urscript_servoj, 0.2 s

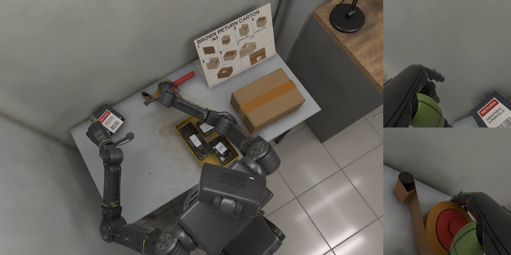R joints 41 11 -30 66 -2 -75 51, 637 -200 42, 1 0 -100, 89 -45 1, 96, tips 16 -20 118, 21 114 119, 4 114 121, -13 114 117, -27 110 98. L joints 49 31 -45 102 11 -64 46, 637 146 249, 49 -4 -87, -87 7 -50, 72, tips 15 13 123, 15 -106 123, 6 -44 75, -10 -40 66, -21 -39 60. Torso joints 424. Base. Camera 34 51 1482, 25 -15 -96, -68 -73 -6
servoj([0.7181, 0.1865, -0.5233, 1.1585, -0.0281, -1.3037, 0.8903]) # right
rq_move(0) # right
set_thumb([0.016, -0.020, 0.118]) # right
set_index([0.021, 0.114, 0.119]) # right
set_middle([0.004, 0.114, 0.121]) # right
set_ring([-0.013, 0.114, 0.117]) # right
set_little([-0.027, 0.110, 0.098]) # right
servoj([0.8537, 0.5476, -0.7826, 1.7793, 0.2005, -1.1192, 0.8079]) # left
rq_move(62) # left
set_thumb([0.015, 0.013, 0.123]) # left
set_index([0.015, -0.106, 0.123]) # left
set_middle([0.006, -0.044, 0.075]) # left
set_ring([-0.010, -0.040, 0.066]) # left
set_little([-0.021, -0.039, 0.060]) # left
set_torso([0.424])
set_base([0.000, 0.000, 0.0000])

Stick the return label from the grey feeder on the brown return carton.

servoj([0.7218, 0.1900, -0.5195, 1.1765, -0.0234, -1.3229, 0.8834]) # right
set_thumb([0.015, -0.020, 0.118]) # right
set_little([-0.029, 0.113, 0.096]) # right
rq_move(63) # left
set_ring([-0.009, -0.040, 0.067]) # left
set_base([0.000, 0.000, -0.0001])
